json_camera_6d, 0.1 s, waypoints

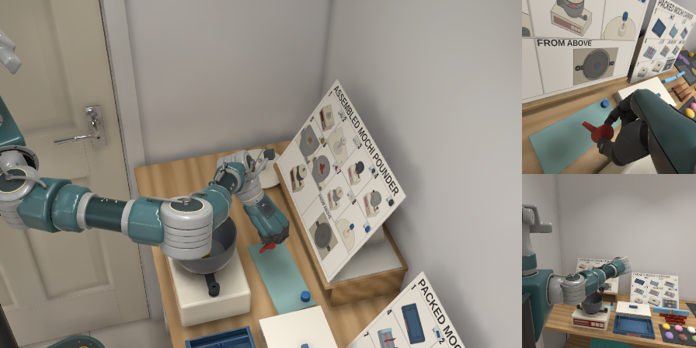R 25 152 1682, -5 61 79, 78 52 -35, 9, tips 15 30 124, 16 64 125, 6 45 63, -10 42 56, -22 41 51. Base. Camera 1449, 3 -70 -71
{"arm": {"position": [0.025, 0.152, 1.682], "rotation": [0.621, -0.598, 0.506, 0.782, 0.516, -0.350], "gripper": 0.009, "thumb": [0.015, 0.030, 0.124], "index": [0.016, 0.064, 0.125], "middle": [0.006, 0.045, 0.063], "ring": [-0.010, 0.042, 0.056], "little": [-0.022, 0.041, 0.051]}, "base": [0.000, 0.000, 0.000]}

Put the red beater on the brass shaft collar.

{"arm": {"position": [-0.003, 0.117, 1.632], "rotation": [0.357, -0.710, 0.608, 0.929, 0.336, -0.152], "gripper": 0.000, "thumb": [0.017, 0.049, 0.117], "index": [0.019, 0.045, 0.118], "middle": [0.006, 0.045, 0.062], "ring": [-0.010, 0.042, 0.056], "little": [-0.022, 0.042, 0.050]}, "base": [0.000, 0.000, 0.000]}
